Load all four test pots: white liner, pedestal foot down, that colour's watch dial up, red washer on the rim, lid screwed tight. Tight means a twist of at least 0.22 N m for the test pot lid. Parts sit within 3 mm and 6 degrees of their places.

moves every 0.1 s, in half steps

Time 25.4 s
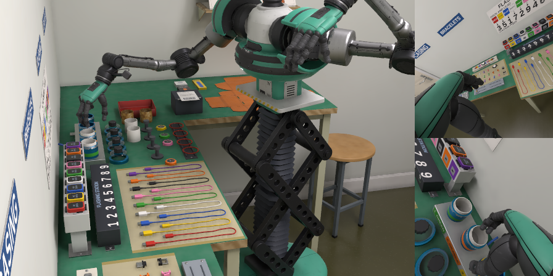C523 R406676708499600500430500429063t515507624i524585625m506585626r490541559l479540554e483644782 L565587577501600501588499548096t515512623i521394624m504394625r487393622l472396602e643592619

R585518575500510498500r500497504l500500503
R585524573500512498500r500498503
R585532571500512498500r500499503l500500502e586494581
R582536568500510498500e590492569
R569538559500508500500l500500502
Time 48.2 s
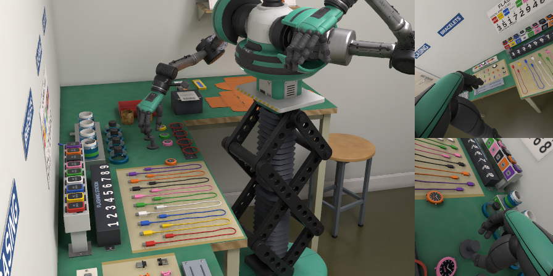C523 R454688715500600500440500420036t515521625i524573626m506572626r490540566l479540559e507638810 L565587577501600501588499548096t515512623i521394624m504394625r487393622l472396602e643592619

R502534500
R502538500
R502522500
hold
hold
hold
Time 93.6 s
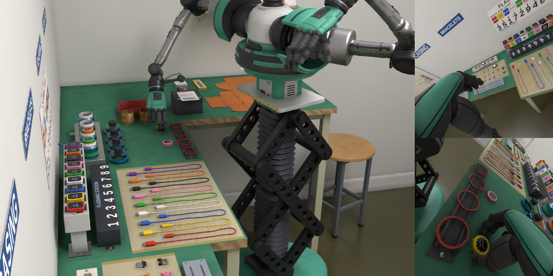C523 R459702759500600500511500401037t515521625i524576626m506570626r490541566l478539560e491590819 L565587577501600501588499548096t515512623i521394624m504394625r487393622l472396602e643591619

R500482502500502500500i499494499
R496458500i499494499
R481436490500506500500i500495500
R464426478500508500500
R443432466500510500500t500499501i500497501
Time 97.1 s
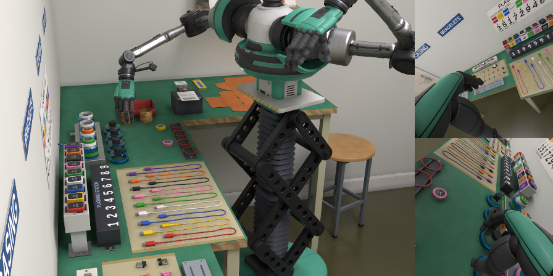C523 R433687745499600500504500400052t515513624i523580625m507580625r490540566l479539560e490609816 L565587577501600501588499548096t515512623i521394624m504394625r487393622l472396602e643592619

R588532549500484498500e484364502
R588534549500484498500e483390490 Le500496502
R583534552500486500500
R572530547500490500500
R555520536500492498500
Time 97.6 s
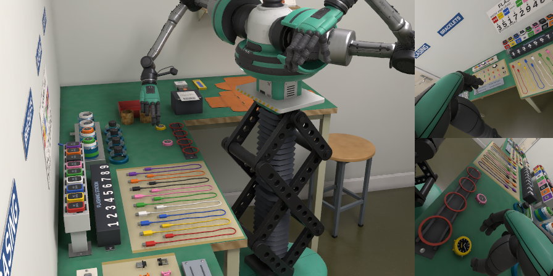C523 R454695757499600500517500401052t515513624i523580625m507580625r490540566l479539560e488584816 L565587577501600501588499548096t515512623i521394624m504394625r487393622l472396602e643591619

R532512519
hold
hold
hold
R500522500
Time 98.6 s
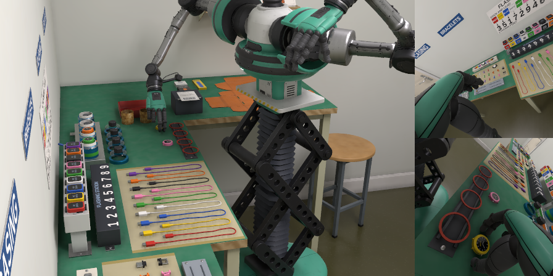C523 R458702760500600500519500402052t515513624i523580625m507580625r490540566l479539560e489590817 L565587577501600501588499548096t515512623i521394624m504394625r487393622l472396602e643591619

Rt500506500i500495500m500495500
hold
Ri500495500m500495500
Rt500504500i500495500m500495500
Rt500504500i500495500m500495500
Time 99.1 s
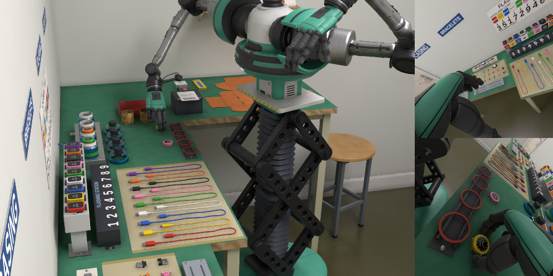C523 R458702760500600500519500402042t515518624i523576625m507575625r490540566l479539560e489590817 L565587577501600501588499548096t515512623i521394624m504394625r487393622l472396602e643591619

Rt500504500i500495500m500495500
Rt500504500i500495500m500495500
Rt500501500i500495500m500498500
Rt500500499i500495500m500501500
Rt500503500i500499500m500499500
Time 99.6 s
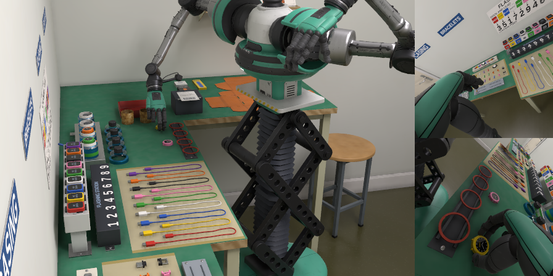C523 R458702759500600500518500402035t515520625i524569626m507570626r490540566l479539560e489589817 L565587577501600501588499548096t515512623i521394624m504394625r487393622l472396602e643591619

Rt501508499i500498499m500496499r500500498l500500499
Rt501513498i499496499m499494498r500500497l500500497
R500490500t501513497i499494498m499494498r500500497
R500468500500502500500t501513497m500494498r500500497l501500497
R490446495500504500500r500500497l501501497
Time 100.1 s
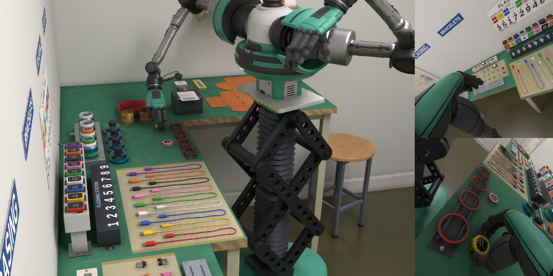C523 R458701760500600500518500402032t515523624i523569625m506569625r490540563l479539557e489586817 L565587577501600501588499548096t515512623i521394624m504394625r487393622l472396602e643591619

R474428483500508500500r500500497e510454499
R453428471500510500500r500500497l500500498e510482503
R433440461500512500500r500500497l500500498
R420454454500512500500
R415466449500512500500t500512498r500501498l500501498
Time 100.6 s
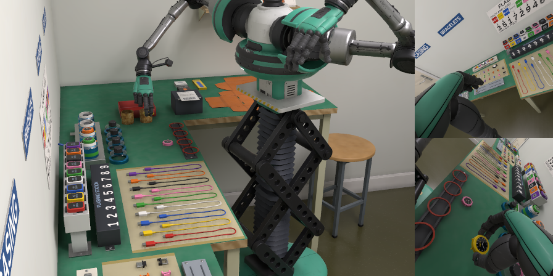C523 R447685753500600500510500401032t515523624i524569625m507569625r490540559l479540553e489584817 L565587577501600501588499548096t515512623i521394624m504394625r487393622l472396602e643591619

R411472447500512500500
R411478449500514500500
R408482451500516500500r499501499l500501499
R409486447500514502500
R409488443500514502500
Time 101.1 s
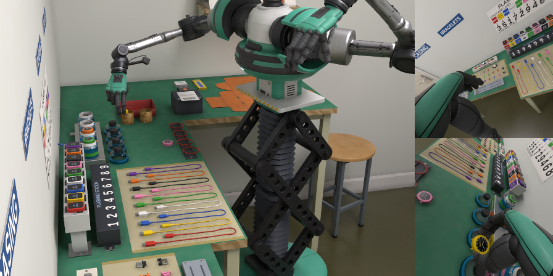C523 R422678739501600500497500400032t515522624i524569625m507569625r490541557l478541551e486618810 L565587577501600501588499548096t515512623i521394624m504394625r487393622l472396602e643591619

R409490441500512502500r500501499
R407494443502512502500
R409498443502512502500
R419502450500510502500
R433508461500508502500
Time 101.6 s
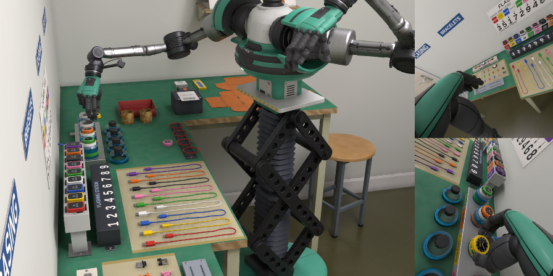C523 R401677726501600500487500401032t515523624i524569625m507569625r490542556l478541551e472629786 L565587577501600501588499548096t515512623i521394624m504394625r487393622l472396602e643591619

R456508478
R479504490502502504500
hold
hold
hold
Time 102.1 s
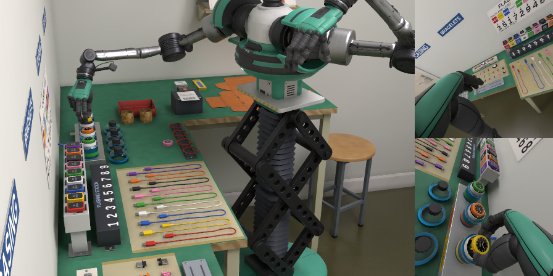C523 R393679722500600500484500401032t515523624i524569625m507569625r490542556l478541551e469628780 L565587577501600501588499548096t515512623i521394624m504394625r487393622l472396602e643591619

hold
R500502500
R498506500500502500500
R498510502
R500512502
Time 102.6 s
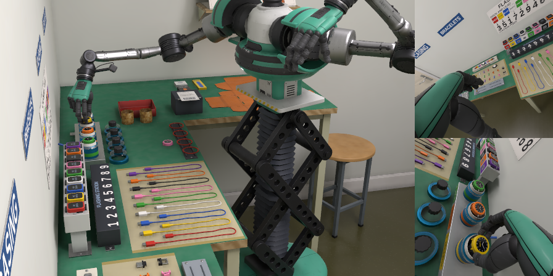C523 R393680722500600500483500401032t515523624i524569625m507569625r490542556l478541551e469629780 L565587577501600501588499548096t515512623i521394624m504394625r487393622l472396602e643591619

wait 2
R500502500
hold
Rt501509498i500496499m500495499
Rt500503500i500499500m500498500
Rt500499500i500501500m500501500
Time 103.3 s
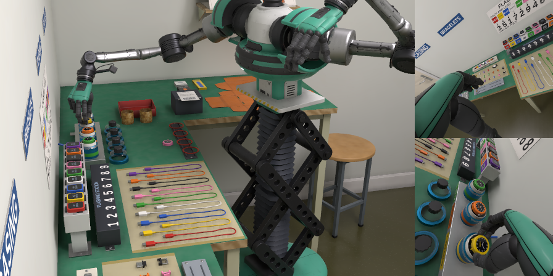C523 R393681722500600500483500401032t515522624i524569625m507569625r490542556l478541551e469629780 L565587577501600501588499548096t515512623i521394624m504394625r487393622l472396602e643591619

Rt500499500i500502500m500502500
R500500500t500499500i500502500m500503500
R500486500t500498500i500503500m500503500
R506474499t500495499i500506500m500507500r500499501l500499501
R536476500t500493499i500508500m500509500r500497503l500499504
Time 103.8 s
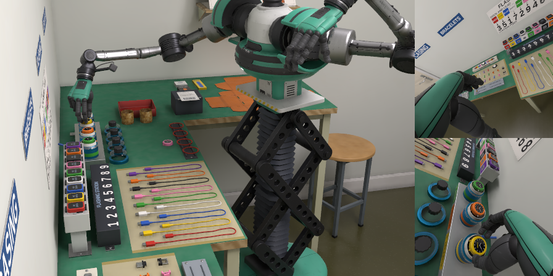C523 R393678722500600500483500401040t514518625i524573625m507573625r490542556l478541551e469628780 L564587577501600501588499548096t515512623i521394624m504394625r487393622l472396602e643591619

R572492501t500495500m500507501r500499506l500499503e537502572
R600508502i500504500r500499505l501499506e550498587
R610518501
R615524499r500500502l501499504
R615528499r500500502l500500502
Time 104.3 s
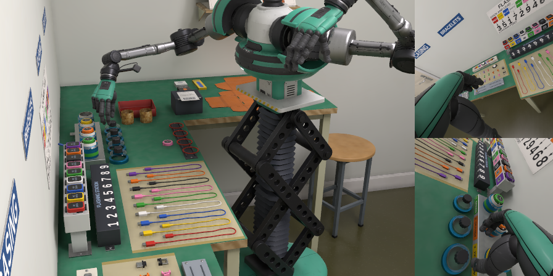C523 R417680722499600501483501401052t514513625i524580625m507580626r490540563l479539558e481627800 L565587577501600501588499548096t515512623i521394624m504394625r487393622l472396602e643591619

R615530499r500500502l500500501
R613530499r500500502
R613532499
R610532501
R610534501
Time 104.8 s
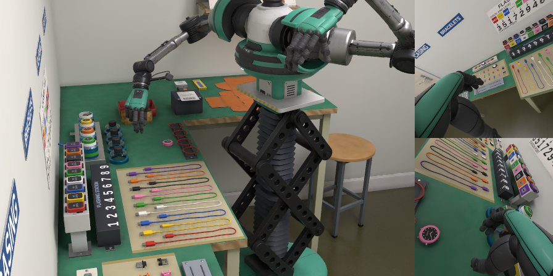C523 R444688721500600500483500401052t514513625i524580625m507580626r490540565l479539559e490616814 L565587577501600501588499548096t515512623i521394624m504394625r487393622l472396602e643591619

R606536500
R593536499
R570532499
R538520500
hold
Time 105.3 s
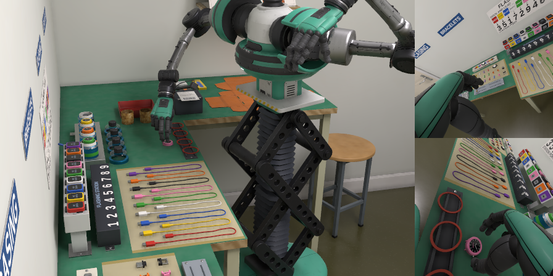C523 R467696721500600500483500401052t514513625i524580625m507580626r490540565l479539559e493611817 L565587577501600501588499548096t515512623i521394624m504394625r487393622l472396602e643591619

R500500500
R498500500500500500500
hold
R500502500
R502522500
R502540500500502500500
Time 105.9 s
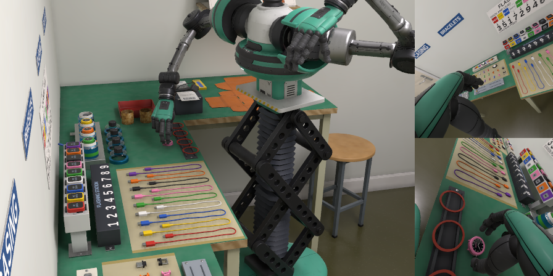C523 R468700721500600500483500401052t514513625i524580625m507580626r490540565l479539559e493613817 L565587577501600501588499548096t515512623i521394624m504394625r487393622l472396602e643591619

R502532500
hold
hold
Rt501503500i500498501m500497500
Rt501505500i500495501m500495500
Rt500505500i500495500m500495500
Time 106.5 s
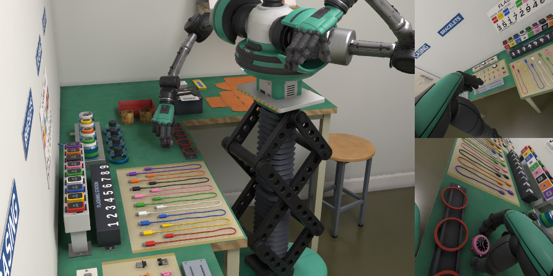C523 R468702721500600500482500402050t515514625i524579626m507579625r490540565l479539559e495617816 L565587577501600501588499548096t515512623i521394624m504394625r487393622l472396602e643591619

Rt500505500i500494500m500495500
Rt500504500i500494500m500495500
Rt500504500i500494500m500495500
Rt500504500i500493500m500495500
Rt500505500i500493500m500495500
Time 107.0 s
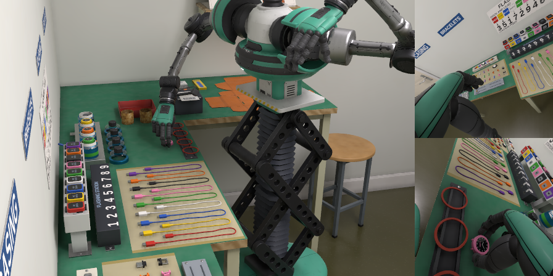C523 R468702721500600500482500402035t515521625i524571626m506571626r490540565l479539559e495617816 L565587577501600501588499548096t515512623i521394624m504394625r487393622l472396602e643591619

Rt500500499i500493500m500500499
Ri499492499m500500499
R500502502t500505499i499496499m500497499
Rt501511498i499495498m500495499r500501499l500500499
Rt501515498i499494498m500493499r500500497l500500497
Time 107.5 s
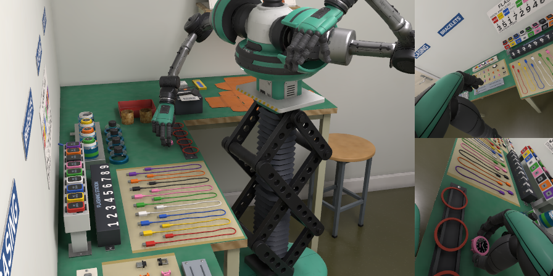C523 R468702721500600500482500402032t515521624i524568626m507569625r490540565l479539559e495616817 L565587577501600501588499548096t515512623i521394624m504394625r487393622l472396602e643591619

Ri499493498l501500497
R500496500r500500497
R498480500r500500497l501501498
R494456501l500500498
R475434506m499493497r500500497l500500498
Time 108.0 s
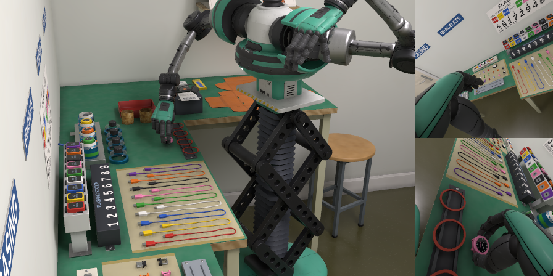C523 R467698722500600500482500402031t515522624i524567626m507569626r490540561l479540555e493613817 L565587577501600501588499548096t515512623i521394624m504394625r487393622l472396602e643591619

R453424511l500500498
R426432519r500501497l500501498
R407446525
R395460530
R393468530m500494498r499501499l500501498
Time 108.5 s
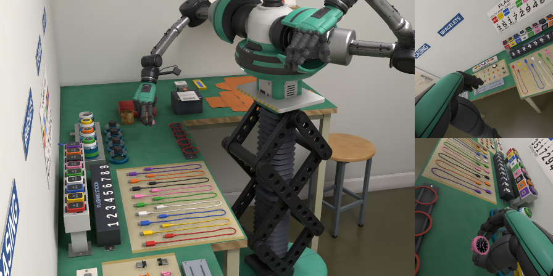C523 R451684726500600500483500402031t515522625i524567626m506569625r490541557l479541553e489602817 L565587577501600501588499548096t515512623i521394624m504394625r487393622l472396602e643591619

R393476530500498500500
R393480530
R390484531r500501499
R391486529
R391490529
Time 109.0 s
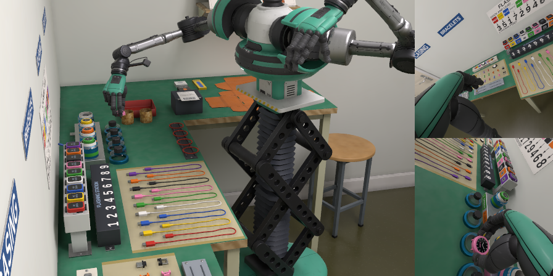C523 R420678735500600500483500401031t515522625i524567626m506569625r490542556l478541551e486619810 L565587577501600501588499548096t515512623i521394624m504394625r487393622l472396602e643591619

R391494529
R390498531
R393500530
R409506525
R432512519502498502500
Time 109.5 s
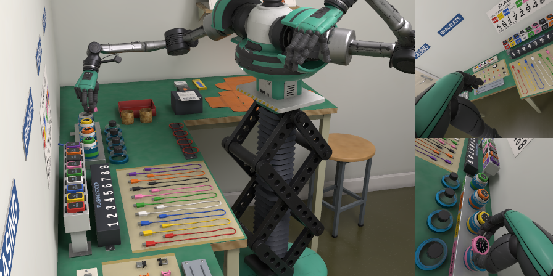C523 R393677742501600499484499401031t515522625i524567626m506569625r490542556l478541551e473626790 L564587577501600501588499548096t515512623i521394624m504394625r487393622l472396602e643591619

R461510512
hold
hold
hold
hold
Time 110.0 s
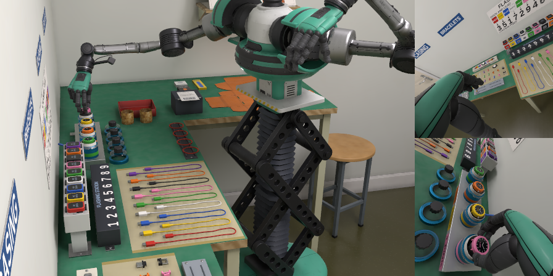C523 R388679744500600500485500401031t515522625i524567626m506569625r490542556l478541551e469625784 L565587577501600501588499548096t515512623i521394624m504394625r487393622l472396602e643591619

R500504500
R500508500
R500512500
R502512500
R502508500
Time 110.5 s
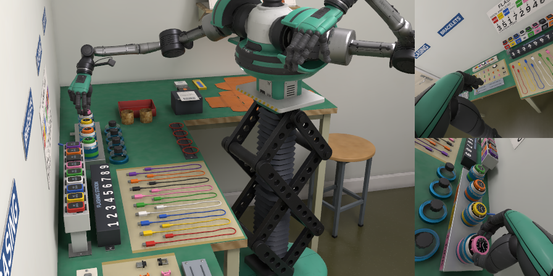C523 R388680744499600500484500401031t515522625i524567626m506569625r490542556l478541551e469625784 L565587577501600501588499548096t515512623i521394624m504394625r487393622l472396602e643591619

hold
hold
hold
R500504500500498498500t500507499i500497500m500497499
Rt500501500i500501500m500499500
Rt500499500m500501500
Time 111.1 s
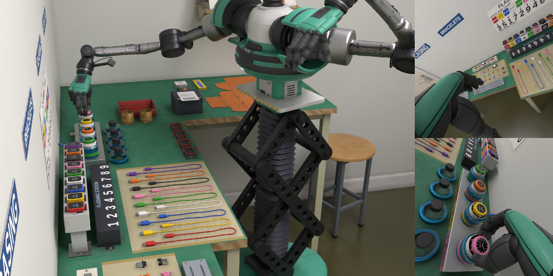C523 R388681744500600499485499401032t515521625i524567626m506569625r490542556l478541551e469625783 L565587577501600501588499548096t515512623i521394624m504394625r487393622l472396602e643591619

R500502500t500499500i500502500m500502500
R500494500t500498500i500503500m500503500
R502482498502502500500t500498500i500504500m500503500
R517468488500512500500t500493500i500511500m500508500r500500503l500500502
R539464474500522500500t500489500i500515500m500513500r500499504l500499503
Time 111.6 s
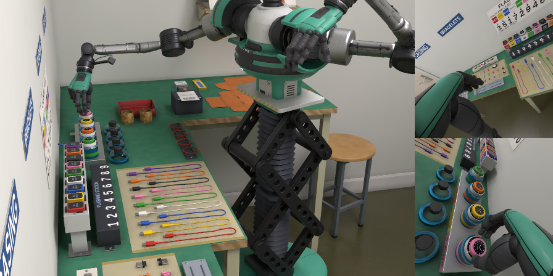C523 R389678743500600500482500402041t515517625i524573625m506574625r490542557l478541551e470625786 L564587577501600501588499548096t515512623i521394624m504394625r487393622l472396602e643591619

R565472456500530500500t500486500i500517500m500516500r500497505l501498506e550494583
R584484444500536500500t500490500r500499506l500499503
R595496435500540500500
R595502429498540500500r500501503l500500502
R595506429498540500500r500500502
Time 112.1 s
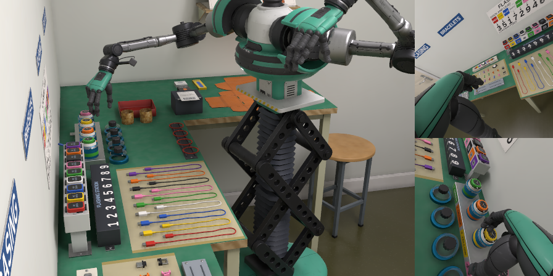C523 R409674729499600501452501412071t515503625i524590626m506590625r490541564l478540556e482621805 L565587577501600501588499548096t515512623i521394624m504394625r487393622l472396602e643591619

R593508433498538500500
R580508442498532500500l500500502
R561506454498524498500r500500501
R535504475498512498500l501500501
R511502491
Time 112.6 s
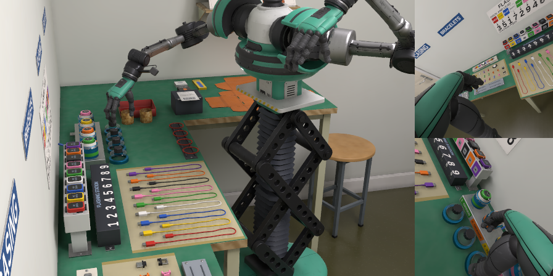C523 R428676715500600500432500426072t515503625i524590626m506590625r490540566l478540559e485622807 L565587577501600501588499548096t515512623i521394624m504394625r487393622l472396602e643591619

R500500500l501499501
R498500500500500500500
hold
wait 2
B495505500
B488512499
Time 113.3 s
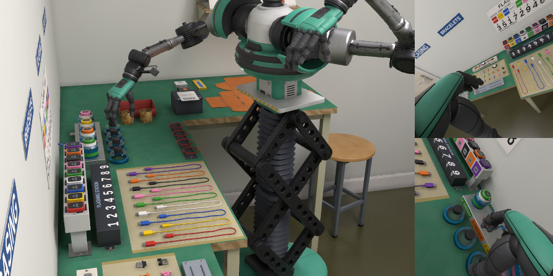C523 R428676715500600500432500426072t515503625i524590626m506590625r490540566l479539560e486622807 L565587577501600501588499548096t515512623i521394624m504394625r487393622l472396602e644591619

B480520499
B474525499
B472527499
B475524498
B482518499
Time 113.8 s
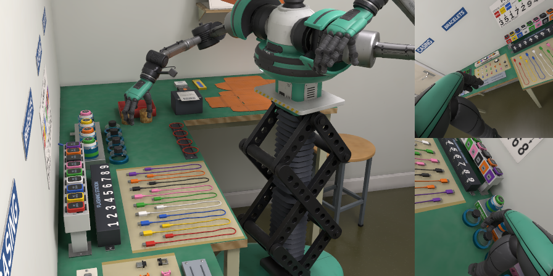C523 R444676711499600500432500427072t515503625i524590626m506590625r490540566l479539560e503622803 L581587572500600501588499547096t515512623i521394624m504394625r487393622l472396602e660591614

B491509499
hold
hold
hold
hold
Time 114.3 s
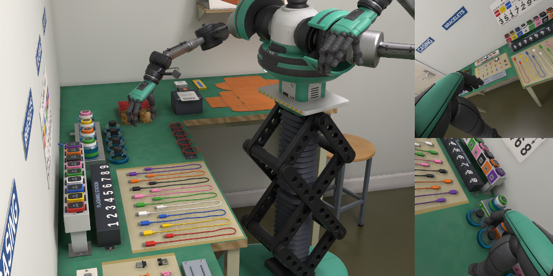C523 R447676711500600500432500427072t515503625i524590626m506590625r490540566l479539560e506622802 L583587571501600501588499547096t515512623i521394624m504394625r487393622l472396602e663591613

hold
hold
hold
hold
hold
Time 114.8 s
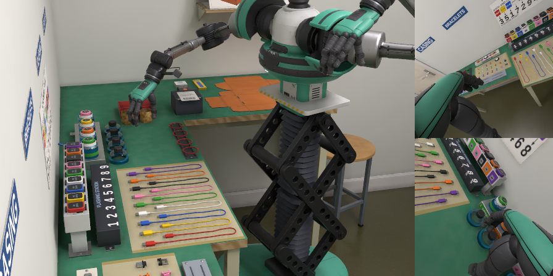C523 R448676710500600500432500427072t515503625i524590626m506590625r490540566l479539560e506622802 L584587571501600501588499547096t515512623i521394624m504394625r487393622l472396602e663591613

hold
R520506496500504500500
R543514492500510500500
R561526490500520500500
R572534487500528500500
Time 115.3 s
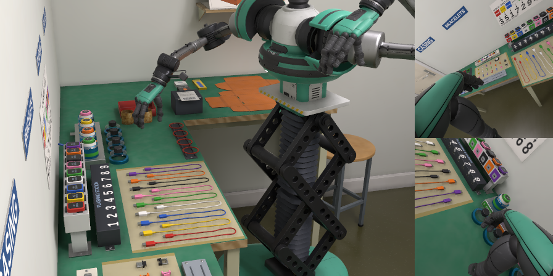C523 R455679709500600500427500432072t515503625i524590626m506590625r490540566l479539560e508623803 L584587571501600501588499547096t515512623i521394624m504394625r487393622l472396602e663591613

R578538486500532500500
R578538486500534500500
R578538486500536500500
R580538484500536500500
R578538484502534500500
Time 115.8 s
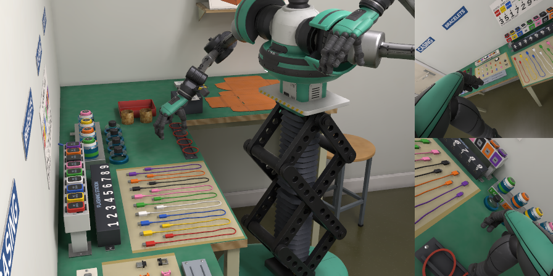C523 R475689705500600499409500458072t515503625i524590626m506590625r490540566l479539560e516636800 L584587571501600501588499547096t515512623i521394624m504394625r487393622l472396602e663591613

R576536485502532500500
R563532488500526500500
R549524491500518500500
R527514495
R510504499
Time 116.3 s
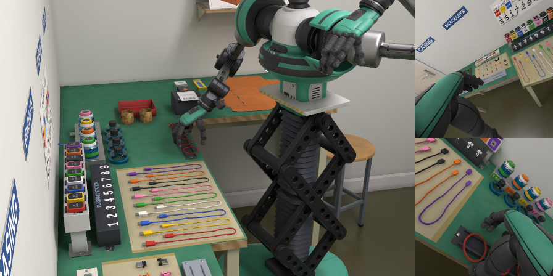C523 R489696703500600500403500477072t515503625i524590626m506590625r490540566l479539560e525647794 L584587571501600501588499547096t515512623i521394624m504394625r487393622l472396602e663591613

R500500500500500500500
hold
R500500500
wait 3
R502500500
hold
hold
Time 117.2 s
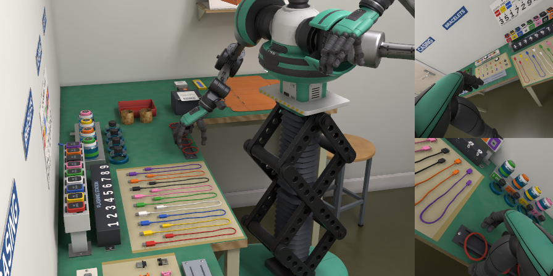C523 R490696703500600500403500477072t515503625i524590626m506590625r490540566l479539560e526648794 L584587571501600501588499547096t515512623i521394624m504394625r487393622l472396602e663591613

hold
R498520502
R498538502
R500532502
R500512502
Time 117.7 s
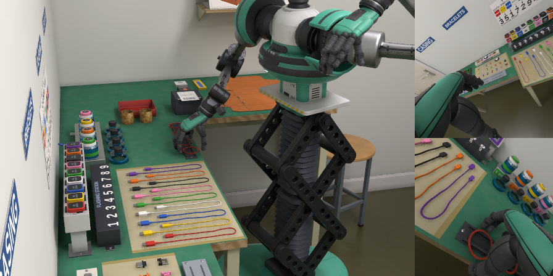C523 R490701703500600500403500477072t515503625i524590626m506590625r490540566l479539560e527648794 L584587571501600501588499547096t515512623i521394624m504394625r487393622l472396602e663591613

hold
hold
R500500500i500498500m500497500
Rt500506500i500496500m500495500
R500502500t500508500i500495500
Rt500502500i500495500m500495500
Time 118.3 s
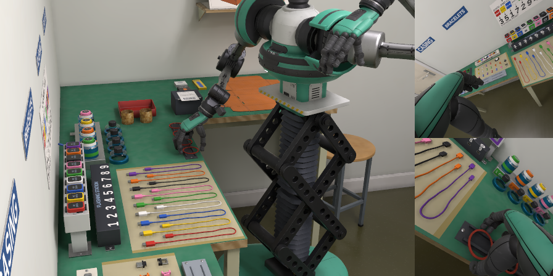C523 R489702703500600500403500477063t515508625i524586625m506586625r490540566l479539560e527648794 L584587571501600501588499547096t515512623i521394624m504394625r487393622l472396602e663591613

R500500500t500502500i500496500
Rt500502500
Rt500502500
R500496500t500498500
R500478500t501505500i500496500m500496500r500500499l500500499
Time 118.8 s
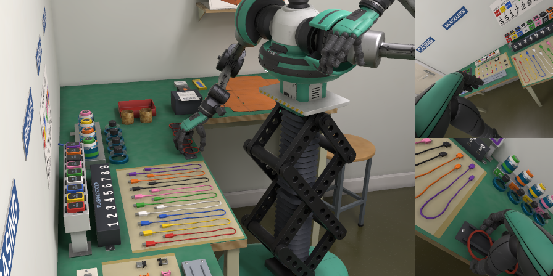C523 R490702703500600500403500477058t515510625i524582625m506582625r490540566l479539560e527648794 L584587571501600501588499547096t515512623i521394624m504394625r487393622l472396602e663591613

R496456500t500501500i500499500m501500500r500500499e484492500
R477434494t500504500i500498500m500498500e471492493
R455422486t500499499i500502500m500502500r500500501e462496480
R430424479r500500501l500500501
R414436473500500498500
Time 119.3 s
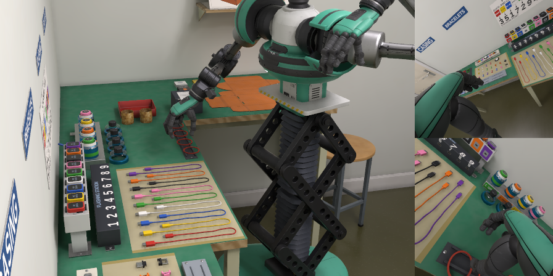C523 R479684700500600500403500477055t515511624i524582626m506582625r490540566l479539560e520647791 L584587571501600501588499547096t515512623i521394624m504394625r487393622l472396602e663591613

R402448472
R398454472
R396460470
R394464469
R392470469
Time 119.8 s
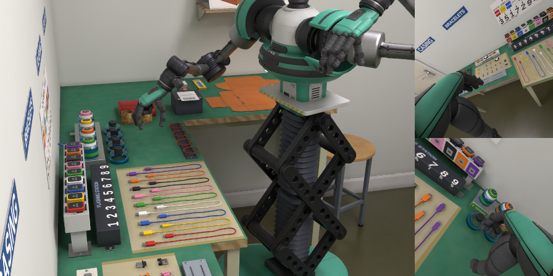C523 R452674692501600500403501477056t515511624i524582626m506582625r490540567l479539560e507647777 L584587571501600501588499547096t515512623i521394624m504394625r487393622l472396602e663591613

R392474469e451482443
R392480469e454478441
R391486469e456476439
R391492469
R391498469
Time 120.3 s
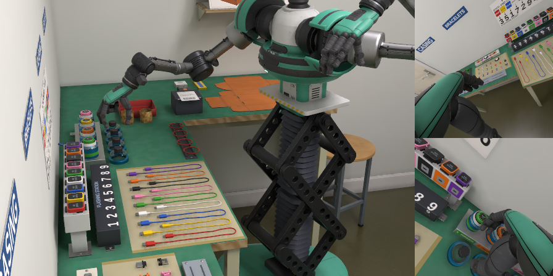C523 R424669684501600500403501476056t515511624i524582626m506582625r490540567l479539560e495642761 L584587571501600501588499547096t515512623i521394624m504394625r487393622l472396602e663591613

R391510469
R398524472
R424540480
R453550487
R478538496
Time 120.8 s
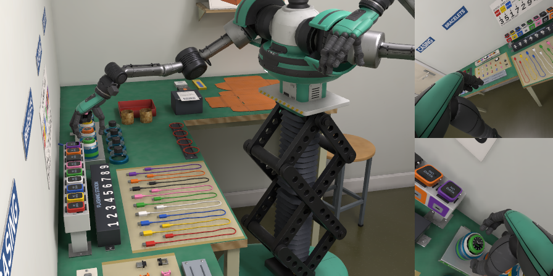C523 R404677678501600500403501477056t515511624i524582626m506582625r490540567l479539560e489634744 L584587571501600501588499547096t515512623i521394624m504394625r487393622l472396602e663591613

hold
hold
hold
hold
hold
